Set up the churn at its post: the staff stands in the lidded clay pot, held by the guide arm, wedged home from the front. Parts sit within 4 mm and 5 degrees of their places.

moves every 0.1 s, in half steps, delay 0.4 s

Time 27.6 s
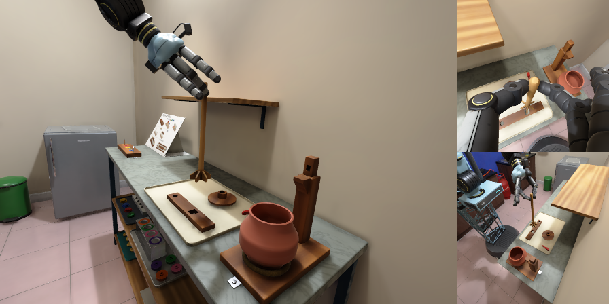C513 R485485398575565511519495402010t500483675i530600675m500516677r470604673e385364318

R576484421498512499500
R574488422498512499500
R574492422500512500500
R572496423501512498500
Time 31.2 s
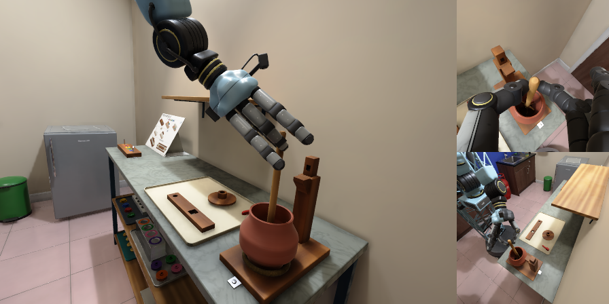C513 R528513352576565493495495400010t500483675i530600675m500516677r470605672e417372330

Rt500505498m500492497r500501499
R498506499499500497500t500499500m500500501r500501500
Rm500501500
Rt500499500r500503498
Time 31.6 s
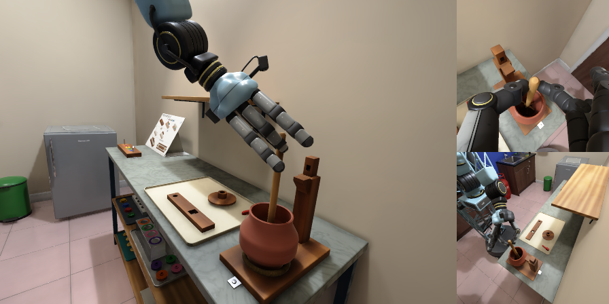C513 R528514353576565493495495400010t500483675i530600675m500516677r470604673e418373330

Rt500499500m500500499
Rt500496500i500502499m500502500
Rt500492500i500509494m500507500r500508495
Rt500489500i500514491m500510500r500513491
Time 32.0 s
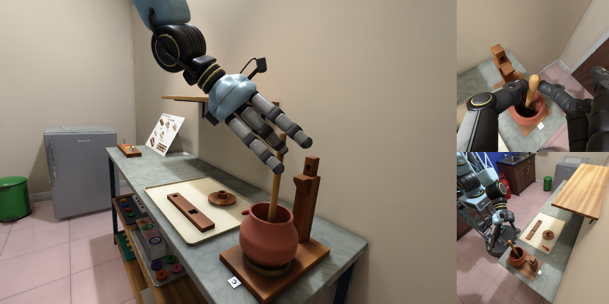C513 R528515353577564493495495400013t500481675i530600675m500518678r470604673e419373331

Rt500492500i500518487m500507500r500515489
Ri500516489r500511491
R487490501i500511491r500506495
R466470504i500506495r500505496
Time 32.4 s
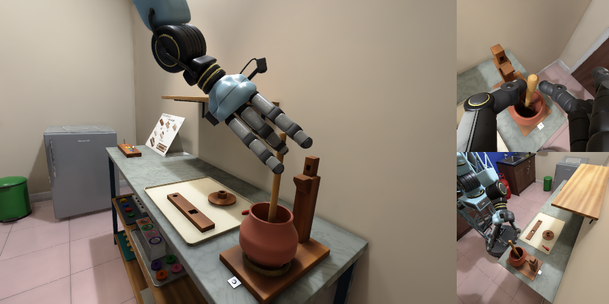C513 R528515352577564493495495400025t500475675i530607670m500524678r470611668e419373331

R444464518500498500500t500496500i500503497m500504500r500505496
R434480544500496500500t500493500i500502498m500508500r500504496
R441510573500492500500t500492500m500508500
R454536589500490500500r500503498
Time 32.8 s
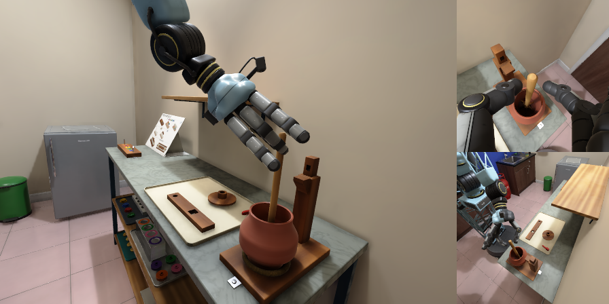C513 R525512353577564493495495400033t500470676i530622659m500527678r470620661e415371329

R466554593500486500500t500497500r500503497
R473564593500484500500
R476568592500482500500
R477570591501480498500
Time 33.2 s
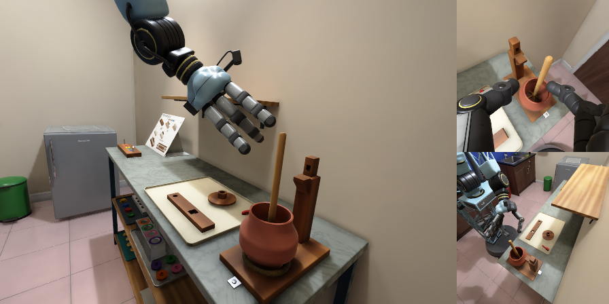C513 R514511363577563496499495400047t500464676i530624657m500534678r470621660e409370329

R476572585501478498500
R475576582503476499500
R472578580502474501500
R469578578503474499500
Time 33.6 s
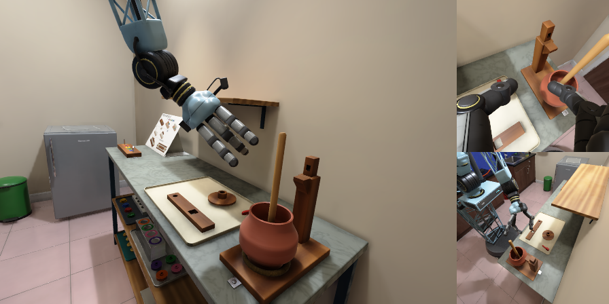C513 R509524382577563504509495401050t500462676i530624657m500535678r470624657e417375341

R467580574503472499500
R462582571503470499500e562566547
R455582566502468501500e560568543
R450580560501466498500
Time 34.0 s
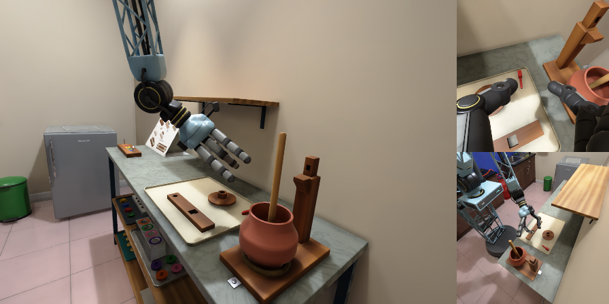C513 R503541401576563519527495404050t500462676i530624657m500536678r470624657e431388357

R451572551503468499500
R456562540503472499500
R470540526502480501500
R485518512
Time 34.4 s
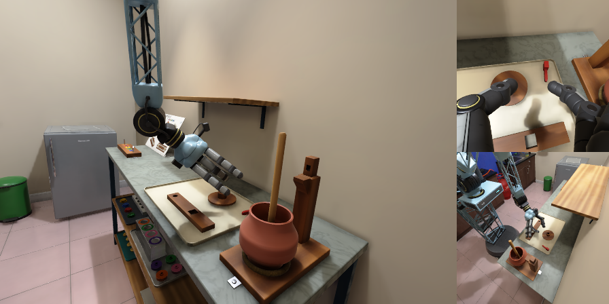C513 R494558415570562534547496412050t500462676i530624657m500536678r470624657e442402367

hold
hold
R501500498
R504504501
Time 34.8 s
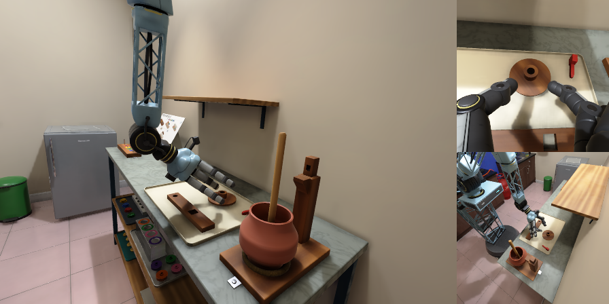C513 R488567422565562544558496419050t500462676i530624657m500536678r470624657e448410372

R518518512
R535536524
R546548531
R546548531
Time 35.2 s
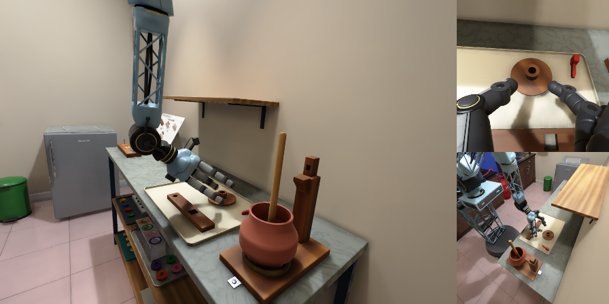C513 R487567421565562544559496419050t500462676i530624657m500536678r470624657e448410372

R536536525501500498500
R525524517t500501500m500499500
R515512510t500504500m500496500
R507506504
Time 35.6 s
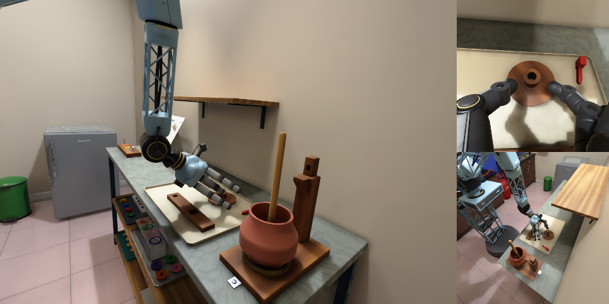C513 R495574426565562544559496419050t500462676i530624657m500536678r470624657e452416374

Rt500505500m500496500
R500500500t500504500m500496500
Rt500504500m500496500
Rt500504500m500496500
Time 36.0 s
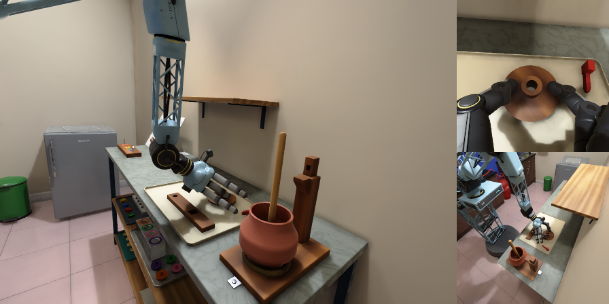C513 R500579430565561544559496419045t500465676i530624657m500533678r470624657e456423376

Rt500504500m500496500
Rt500504500m500496500
Rt500504500m500496500
Rt500502499i500500501m500496499r500499501
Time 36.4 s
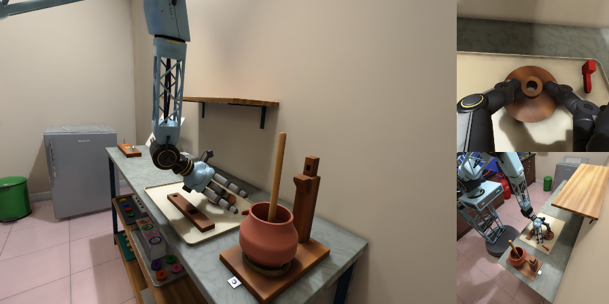C513 R500579430565561544559496419037t500469676i530624657m500529678r470624657e456423376

Rt500507498i500496503m500488496r500494505
Rt500512496i500493506m500481493r500493506
Ri500493506m500481493r500492506
Rt500514496i500492506m500481494r500492506
Ri500492506m500482494r500492506
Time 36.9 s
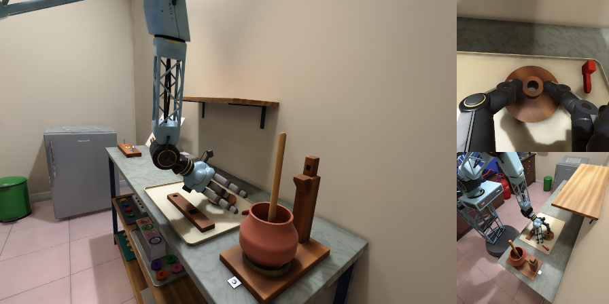C513 R500579430565561544559496419032t500471676i530625657m500526678r470624657e456423376

Ri500492506r500492505
Ri500492505r500492505
Ri500492505r500492505
Ri500492505r500492505
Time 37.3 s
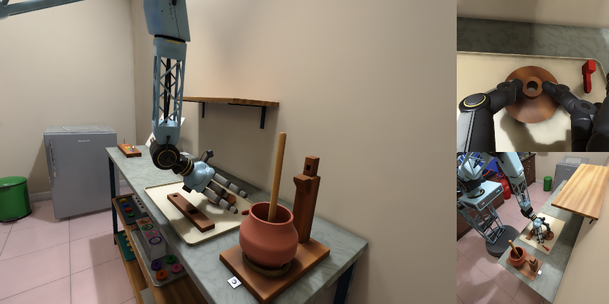C513 R500579430565561544559496419029t500472675i530617663m500524677r470616664e456423376

R500494500i500492505r500492505
R500486500i500492504r500493504
R500474500
R500466500
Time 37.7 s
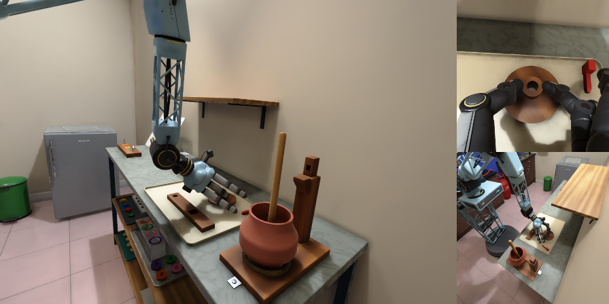C513 R500579430565561544559496419029t500473676i530607670m500524677r470606670e456423376

R500458500i500497501
R500454500
R500462500
R500480500
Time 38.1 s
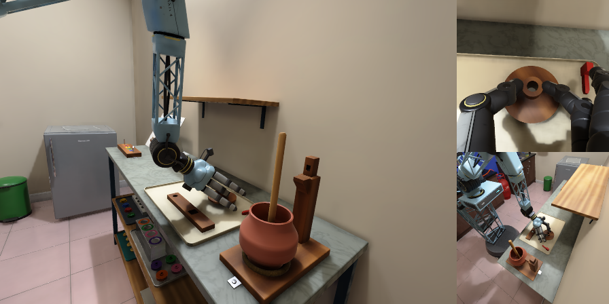C513 R500576430565561544559496419029t500473676i530597675m500524677r470597676e454419375

hold
hold
hold
R502474482500508500500
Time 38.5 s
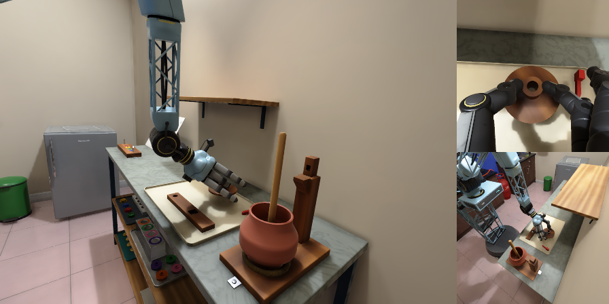C513 R500568430565561544559496419029t500473676i530595676m500524677r470597676e451413372

R506448463500516500500
R508420445500524500500
R508412438500528500500
R509408436500530500500
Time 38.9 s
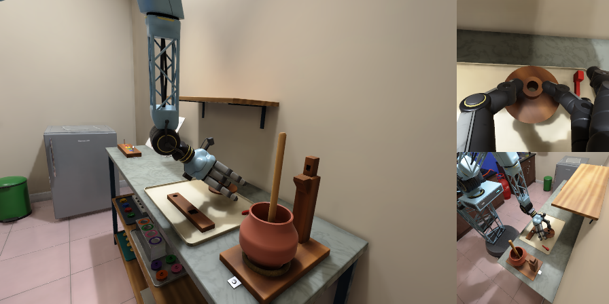C513 R500568429565561544558496419029t500473676i530595676m500524677r470597676e450412371

R509408434499530502500
R511406435499530502500
R512404436500530500500
R511406435498530499500
